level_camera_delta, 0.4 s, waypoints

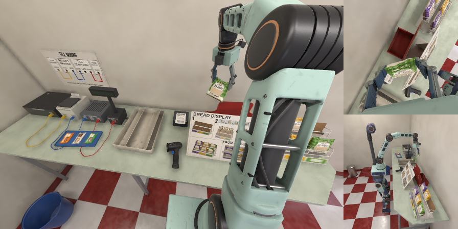R 270 310 562, 23 97 11, 58 -5 -81, 89. Base. Camera 727, 0 70 72, 100 0 0

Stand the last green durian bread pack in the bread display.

R500500500500500500499 B500497500
